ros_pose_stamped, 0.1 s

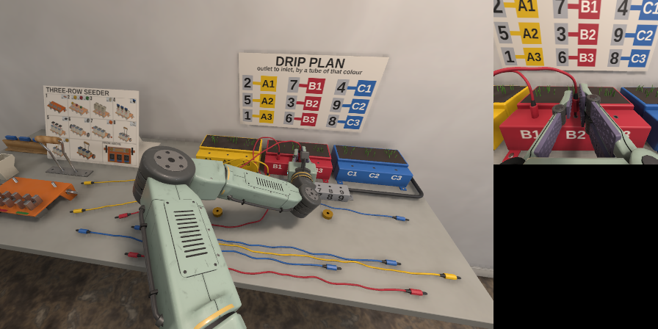R 899 -75 103, 100 0 -5, 0 -100 1, 11. Base. Head 9 38. Camera 241 14 551, 78 12 -62, 16 -99 0
pose: {position: {x: 0.8993, y: -0.0750, z: 0.1031}, orientation: {x: 0.726, y: 0.004, z: 0.687, w: 0.003}}
gripper: {position: 0.0113}
base: {forward: 0.0000, left: 0.0000, turn_left: 0.000}
head: {pan: 0.159, tilt: 0.665}

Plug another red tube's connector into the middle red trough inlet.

pose: {position: {x: 0.8993, y: -0.0750, z: 0.0951}, orientation: {x: 0.726, y: 0.004, z: 0.687, w: 0.003}}
gripper: {position: 0.0005}
base: {forward: -0.0001, left: -0.0002, turn_left: 0.000}
